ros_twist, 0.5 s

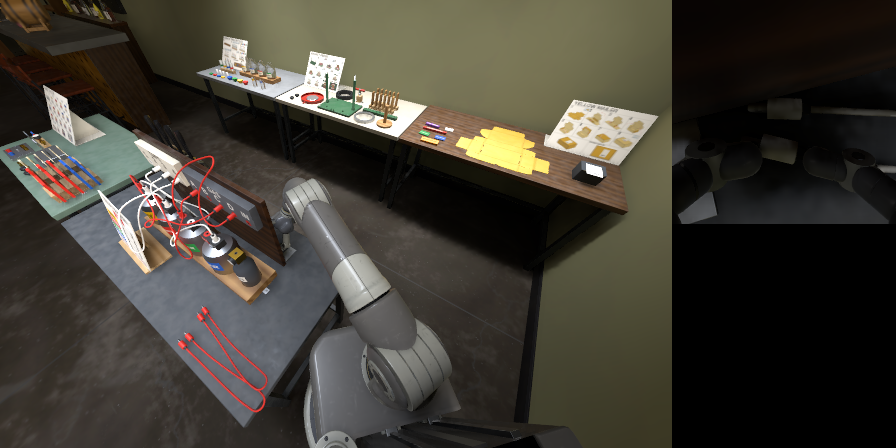R 673 308 781, -19 46 -87, 90 44 5, 29, tips 0 -28 159, 30 105 172, 0 24 160, -30 112 168. Base. Camera 16 142 1668, 62 -12 -77, -19 -98 0

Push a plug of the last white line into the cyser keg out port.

twist: {linear: {x: 0.000, y: -0.001, z: 0.088}, angular: {x: 0.00, y: 0.00, z: 0.00}}
gripper: {position: 0.014}
thumb: {thumb_x: 0.000, thumb_y: 0.000, thumb_z: 0.000}
index: {index_x: 0.000, index_y: 0.000, index_z: 0.000}
middle: {middle_x: 0.000, middle_y: 0.000, middle_z: 0.000}
ring: {ring_x: 0.000, ring_y: -0.003, ring_z: 0.002}
cmd_vel: {linear: {x: 0.000, y: 0.000}, angular: {z: 0.000}}
